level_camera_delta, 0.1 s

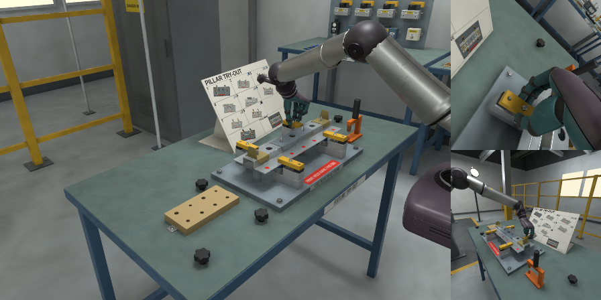R 238 508 1242, 1 100 -2, 70 1 72, 19, tips 15 29 124, 24 63 125, 6 62 125, -10 43 56, -22 42 51. Base. Camera 591, -2 45 89, 100 4 0

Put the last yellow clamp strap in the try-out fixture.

R502484503500499500502t500498500i500502500m500502500r500499500l500500500
